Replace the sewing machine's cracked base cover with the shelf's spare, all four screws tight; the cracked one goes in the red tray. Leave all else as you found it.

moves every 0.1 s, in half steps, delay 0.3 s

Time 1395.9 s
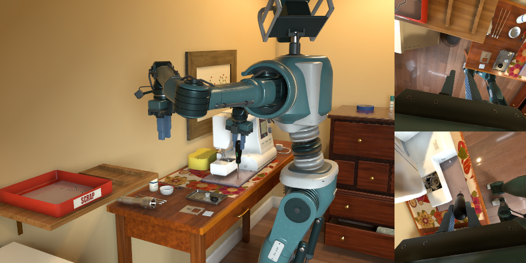C512 R541609681501597526591510460025e576538730 L470573573500600501547500588024e494531503

R498500500499394472500
R498500498499394472500
R500500498499394470500
R500500498499394470500
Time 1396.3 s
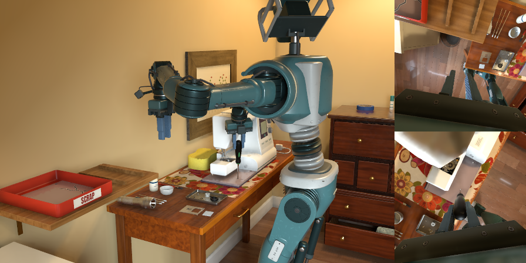C512 R541609681501597526592489537025e574534730 L470573573500600501547500588024e494531503

R500500498497394472500
R500500498499394472500
R500500498499394472500
R500498498499394470500e487472493
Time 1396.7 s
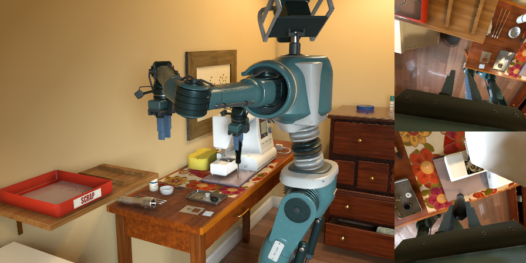C512 R541609680501597526543476587025e572531729 L470573573500600501547500588024e494531503

R500498498499394470500
R500500498500402474500
R500504500499440484500
R500506502499478494500
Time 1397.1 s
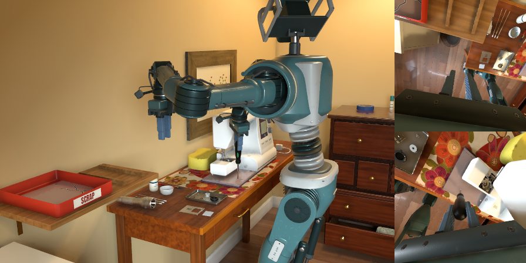C512 R541609680501597526453477586025e569525727 L470573573500600501547500588024e494531503

R500506502
hold
hold
R500504502501544512500
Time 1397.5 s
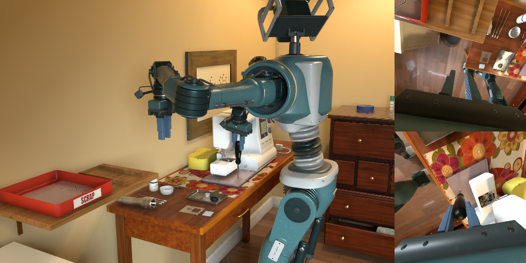C512 R541610680501597526423484562025e569524727 L470573573500600501547500588024e494531503

R500504502500590526500
R500504502501608530500
R500504502501608530500e511524507
R500504502501608530500
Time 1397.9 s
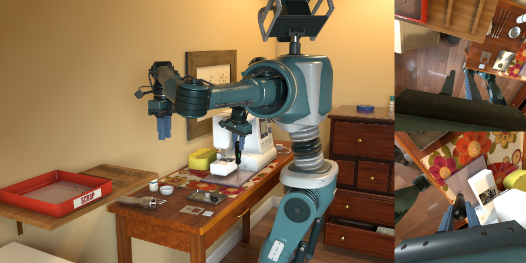C512 R541610680501597526448478583025e570527727 L470573573500600501547500588024e494531503

R500504504501608530500
R500504504499608530500e515520507
R502504504499608530500
R502504502501608530500
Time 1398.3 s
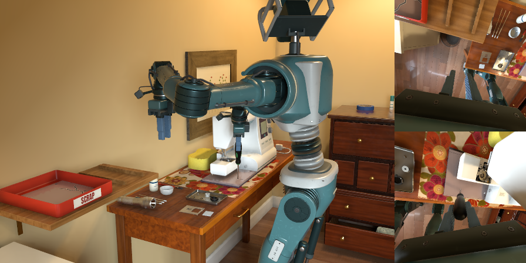C512 R541610680501596527528474593025e572532728 L470573573500600501547500588024e494531503

R502504502501608530500
R502504502499608530500
R502504502499610530500
R502504502499610530500e512522501
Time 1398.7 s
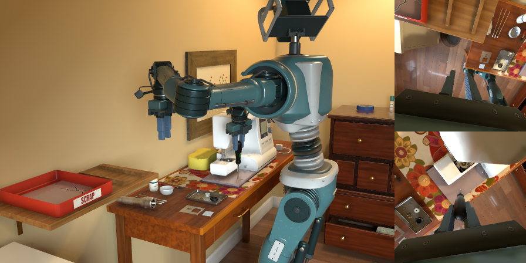C512 R541609680501596527584485552025e573535729 L470573573500600501547500588024e494531503

R502506502501608530500
R502506500501608530500
R502506500501608530500
R502504500499608530500
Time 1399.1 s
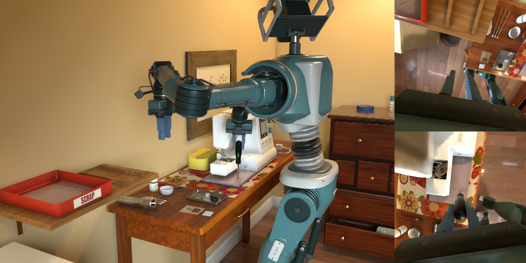C512 R541609680501596527593509465025e576541730 L470573573500600501547500588024e494531503

R502504500499608530500e514524501
R502506500499610530500
R500506500501610530500
R500506500501608528500e508524497
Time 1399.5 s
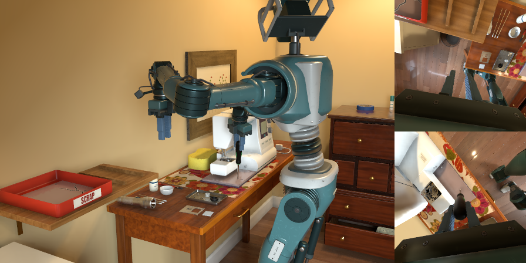C512 R542609680500596526537524410025e578546730 L470573573500600501547500588024e494531503

R500506500499608528500
R500506500499608530500
R500506500501608530500
R500506500501608528500e508524495
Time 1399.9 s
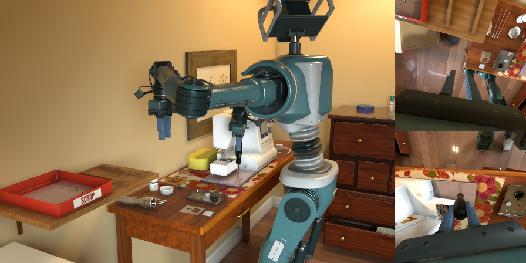C512 R541610680501596526456524413025e580552729 L470573573500600501547500588024e494531503

R500506500501608528500
R500506502501610528500
R500504502498602526500
R500500502499564516500
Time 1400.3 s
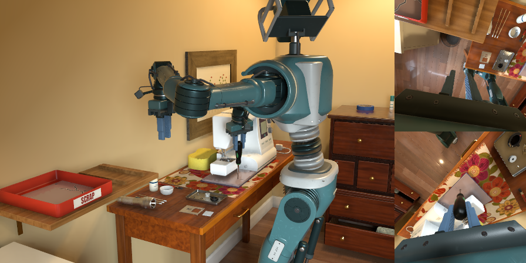C512 R541610679500596527404508472025e581557728 L470573573500600501547500588024e494531503

R502498500500516504500
R502498500499462488500
R502498500498418476500e487458511
R502498502499398472500e483446514
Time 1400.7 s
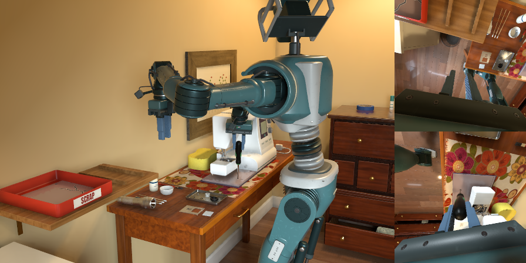C512 R541610680500597526402495518025e583561727 L470573573500600501547500588024e494531503

R502498502499394470500
R502498502499394470500
R500500502499394472500e492472505
R500500500497394472500
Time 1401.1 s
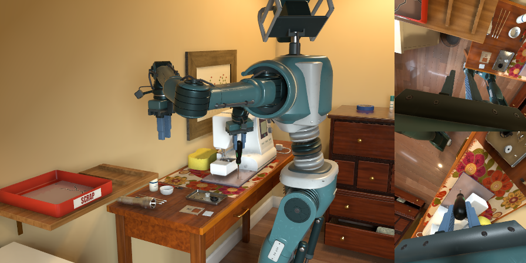C512 R541609680501597526414514451025e580552729 L470573573500600501547500588024e494531503

R500498500497394472500
R500498502499394472500
R498500502499394472500
R498500502499394470500e490474501
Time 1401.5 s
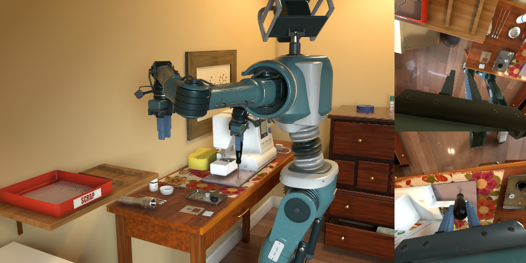C512 R542609680501597526480525405025e579547730 L470573573500600501547500588024e494531503

R498498502499394470500
R498498500497394472500
R500500500497394472500
R500500500499394472500e490474499
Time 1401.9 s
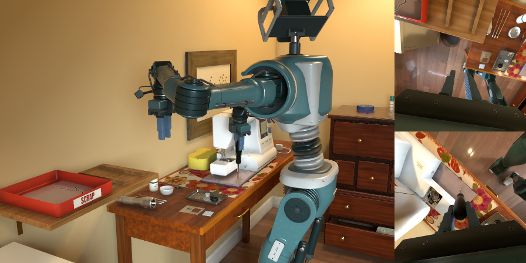C512 R541609680501597526558521422025e577542730 L470573573500600501547500588024e494531503

R498498500499394472500
R496498500499394470500
R498500500499396470500
R498500500499396470500
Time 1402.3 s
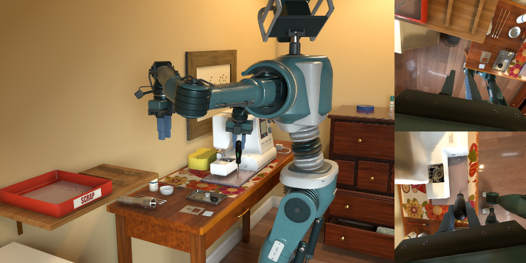C512 R541609681500597526598505479025e576538730 L470573573500600500547500588024e494531503

R498500498497394472500
R498500498497394472500
R500500498499394472500
R500500498499394470500
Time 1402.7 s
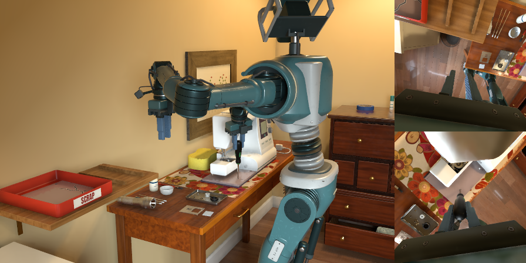C512 R541609680501597526576483562025e573533729 L470573573500600501547500588024e494531503

R500500498499394470500
R500500498499394470500
R500498498499394472500
R500500498497394472500
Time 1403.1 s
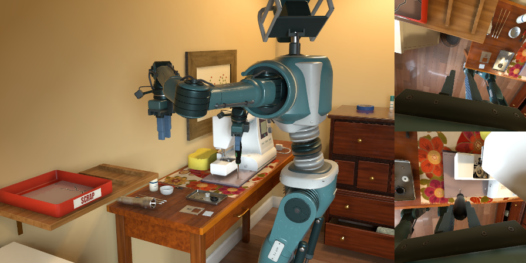C512 R540609680501597526504474596025e571529728 L470573573500600501547500588024e494531503

R500500498499400472500
R500504500500438482500
R500506502499478494500
hold
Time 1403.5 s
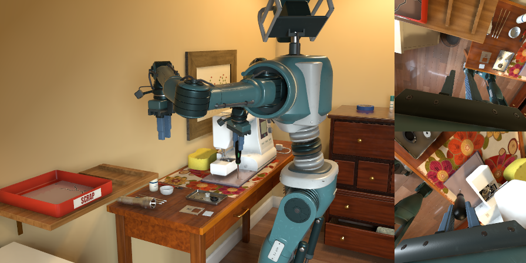C512 R541609680501597526430482569025e569525727 L470573573500600501547500588024e494531503

hold
R500504502
hold
R500504502500508502500e498498498
R500504502501546512500e502504504
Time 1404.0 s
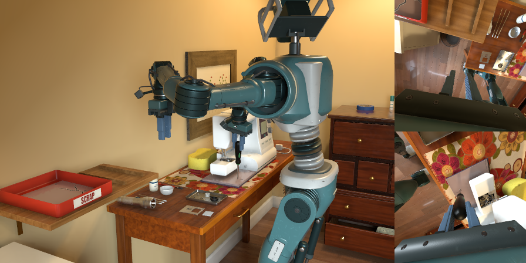C512 R540610680501597526423484562025e569525727 L470573573500600501547500588024e494531503

R500504502502586524500
R502504502501604530500
R502504502501608530500
R500504502501608528500
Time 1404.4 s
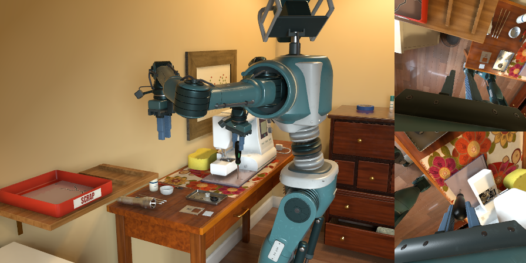C512 R540610680501596526448478583025e569526727 L470573573500600501547500588024e494531503

R500504504499608528500
R502504504499608530500e514520505
R502504502501608530500
R502504502501608530500
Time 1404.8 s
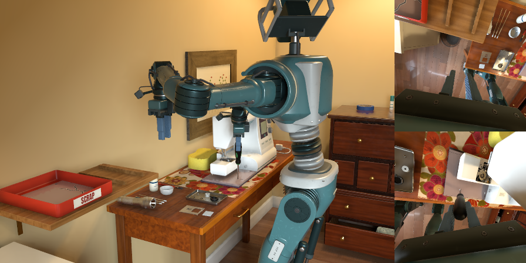C512 R540610680501596526528474593025e572532729 L470573573500600501547499588024e494531503

R502504502499608530500
R502504502499608530500
R502506502499608528500
R502506502501608528500e512522505
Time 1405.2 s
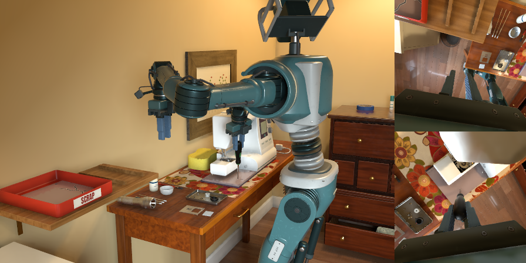C512 R541609680500596527590488543025e574536729 L470573573500600501547500588024e494531503

R502506500501608530500
R502506500501608530500
R502506502501608530500
R502506502499608530500e514522501
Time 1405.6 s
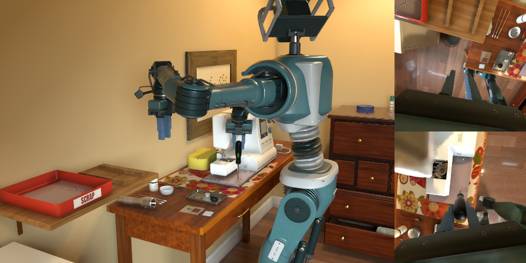C512 R541609680501596526596506474025e576540730 L470573573500600501547499588024e494531503

R502506500501608530500
R502506500501608528500
R502506500501606528500
R500506500501606528500
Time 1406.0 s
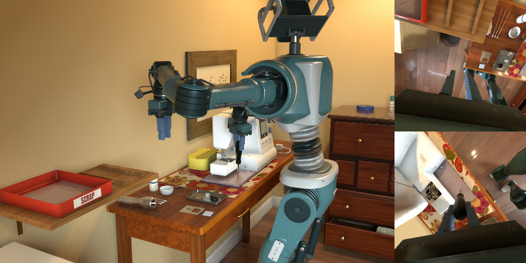C512 R541610680500596527536525410025e578546730 L470573573500600501547500588024e494531503

R500506500501608528500e510524499
R500506500501608530500
R500506500501608530500
R500506500501608528500
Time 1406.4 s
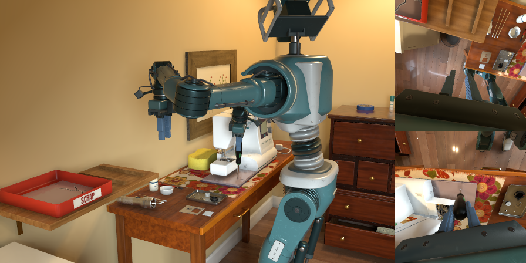C512 R541610680501596527456524414025e580552729 L470573573500600501547500588024e494531503

R500506502499608528500e512522495
R500506502501608528500
R500504502500600526500
R500500502499564516500
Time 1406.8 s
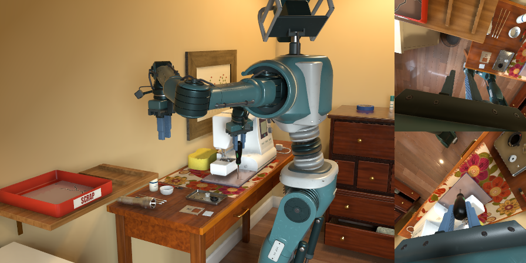C512 R541610680500596526404508473025e582557728 L470573573500600501547500588024e494531503

R500498502498516504500
R502498500499460488500
R502498500500416476500e485462509
R502498500499398472500e481448512
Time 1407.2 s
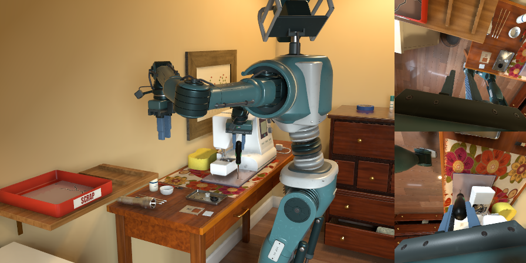C512 R541610680500597526402495519025e583561727 L470573573500600501547500588024e494531503

R502498500499396470500
R502498500499394470500
R500500502497394472500
R500500502497394472500e494470505
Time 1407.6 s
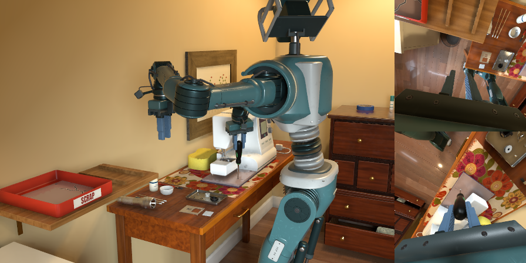C512 R541609680501597526414514451025e580552729 L470573573500600501547500588024e494531503

R500498502499394472500
R500498500499394470500
R500500500499394470500
R498500502497394472500
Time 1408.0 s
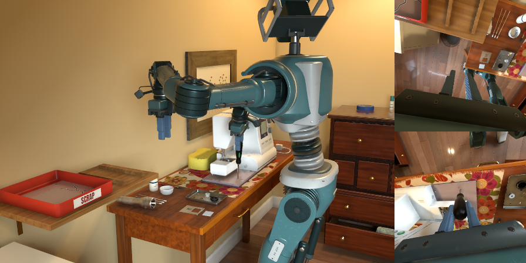C512 R542609680501597526479526406025e579547730 L470573573500600501547500588024e494531503

R498498502497394472500
R498498502499394472500e492474501
R498500500499394472500
R498500500499394470500
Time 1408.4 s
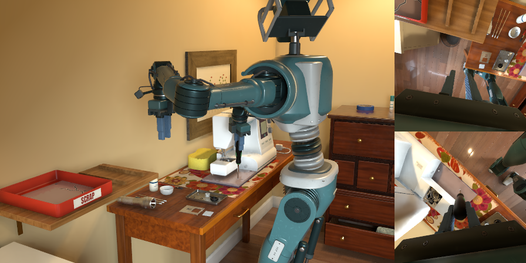C512 R541609680501597526558521421025e577542730 L470573573500600501547500588024e494531503

R498500500499394470500
R498498500497394472500
R498498500497394472500
R498500498499394470500
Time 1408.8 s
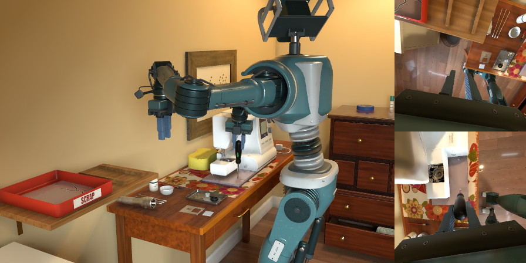C512 R541609681501596526599502488025e575538730 L470573573500600501547500588024e494531503

R498500498499394470500
R500500498499394472500
R500500498499394472500
R500500498499394470500
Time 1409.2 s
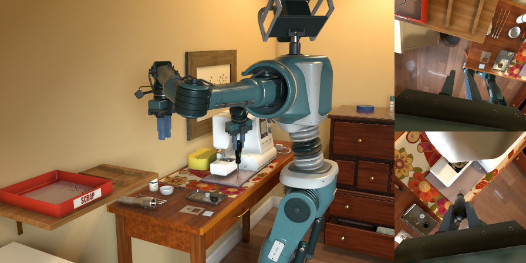C512 R541609680501597526582484555025e574535729 L470573573500600501547500588024e494531503

R498500498499394470500
R498500498497394472500e489472493
R500500500499394472500
R502498498499394472500
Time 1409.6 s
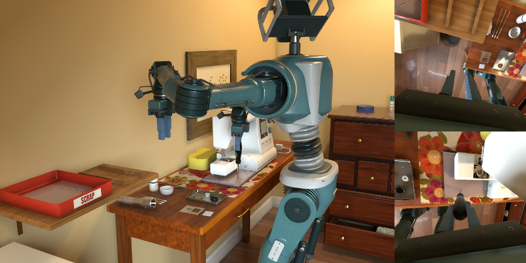C512 R540609680501597526503474596025e571530728 L470573573500600501547500588024e494531503

R502500498500402474500
R500504500501438484500
R500506502499478494500
R498504502
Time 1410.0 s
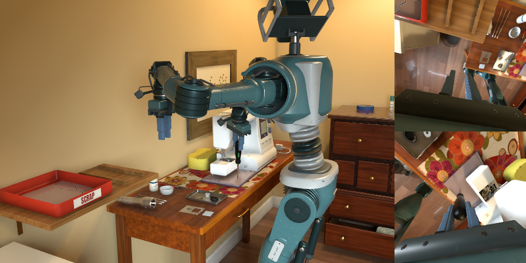C512 R541609680500597526430482569025e569524727 L470573573500600501547500588024e494531503

hold
hold
R500504502501544512500
R500506502500590526500
R500504502501606530500
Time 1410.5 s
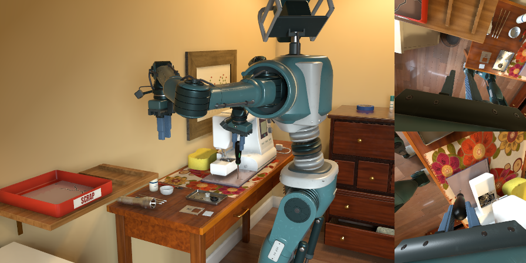C512 R541610680501597526423484562025e569524726 L470573573500600501547500588024e494531503

R500504502501608530500
R500504504501608530500e513520509
R500504504499608530500
R500504504499608530500
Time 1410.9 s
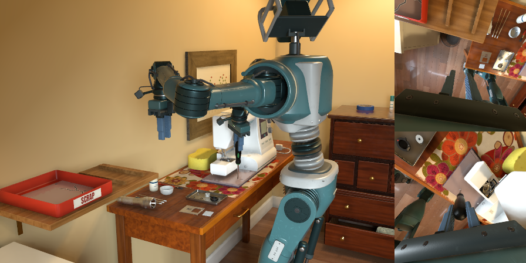C512 R541610680501596527476474594025e570529728 L470573573500600501547500588024e494531503

R502506502501608530500
R502506502501608530500
R502504504499608530500e514524503
R502504504499608530500
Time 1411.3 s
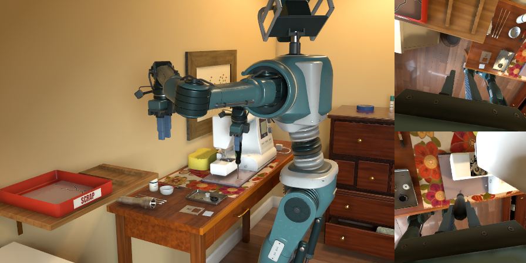C512 R541610680500596526556478580025e573534729 L470573573500600501547500588024e494531503

R502506502499608530500
R502506502501608530500
R502506502501608528500e510520503
R502506502499608530500
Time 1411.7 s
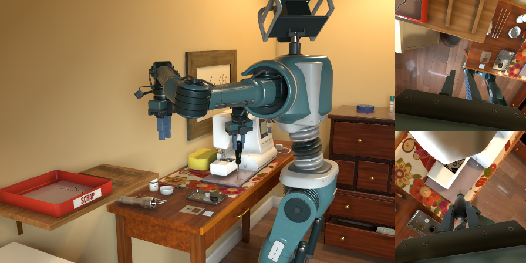C512 R541609680500596526597493524025e575537730 L470573573500600501547500588024e494531503

R502506500499608530500
R502506500501608530500
R502506500501608528500
R502506500499608530500e512522499
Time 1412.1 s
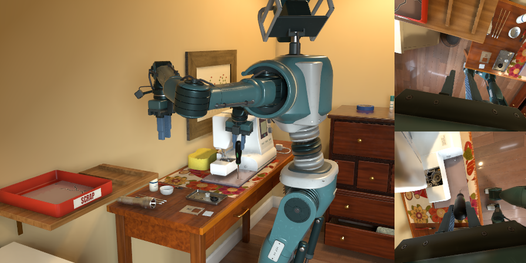C512 R541609680500596526578516439025e577544730 L470573573500600501547500588024e494531503

R502506500499608530500
R500506500499608528500
R500506500501608528500
R500506500501608528500
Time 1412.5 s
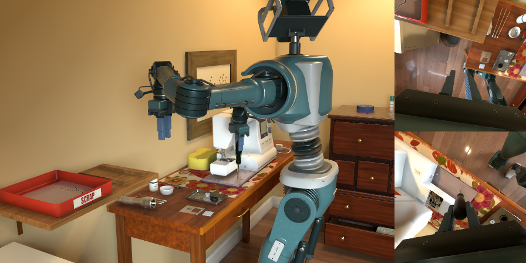C512 R542610680500596527506526404025e579549730 L470573573500600501547500588024e494531503

R500506500501608530500e510524497
R500506500499610530500
R500506500499608528500e504506500
R498506502499608528500
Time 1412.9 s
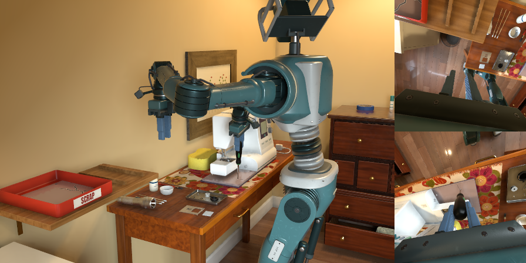C512 R541610680500596527431519430025e581554729 L470573573500600501547500588024e494531503

R498504502500602526500
R500502502499564516500e506510497
R502498502498516504500
R502498500499462490500
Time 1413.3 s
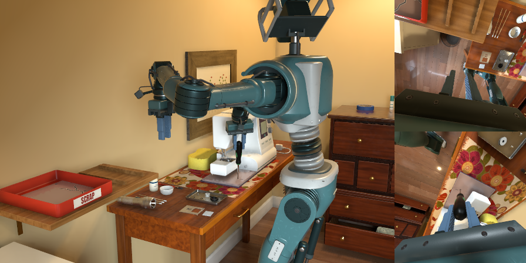C512 R541610680500596526400500502025e581558728 L470573573500600501547500588024e494531503

R502498500500418478500
R502498500499398470500
R502498502499394470500
R502500502499394470500
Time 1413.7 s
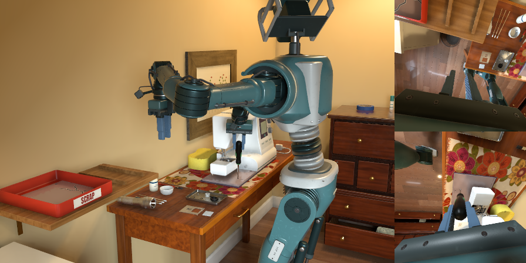C512 R541610680500597526400498507025e582556728 L470573573500600501547500588024e494531503

R500500502499394472500e490470505
R500500502499394470500
R500498502499394470500
R500498502499394472500
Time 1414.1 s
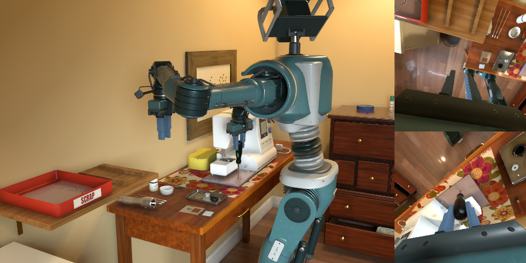C512 R541609680501597526434520428025e580550730 L470573573500600501547500588024e494531503

R500498502499394472500
R500500502499394470500e490472501
R498500500499394470500
R498500500499396472500
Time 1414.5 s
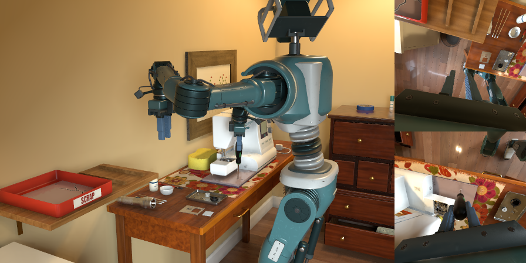C512 R542609680501597526510526404025e578545730 L470573573500600501547500588024e494531503

R498498500497394472500
R498498500497394470500
R498500500499394470500e490472501
R498500500499394472500e492480499
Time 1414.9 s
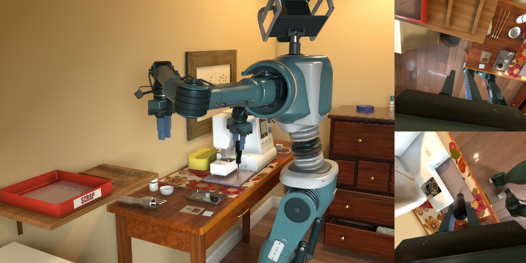C512 R541609680501596526580515442025e576540730 L470573573500600501547500588024e494531503

R498498500497394472500
R498500500499394470500
R498500498499394470500
R500500498499394470500
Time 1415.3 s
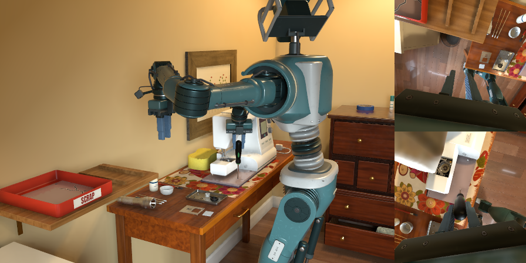C512 R541609680501597526598495518025e575535730 L470573573500600501547500588024e494531503

R500500498497394472500
R500500498497394472500
R500500498499394472500
R498500498499394472500
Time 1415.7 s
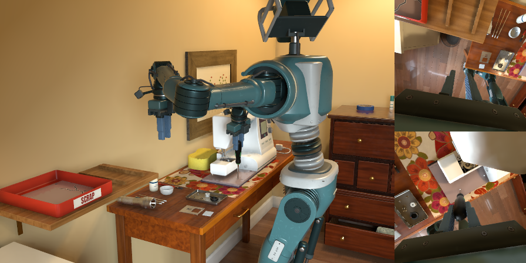C512 R541609680501597526552477582025e572531729 L470573573500600501547500588024e494531503

R500500498499394470500e485472491
R500500498499394470500
R500500498500402474500
R500502500499438484500
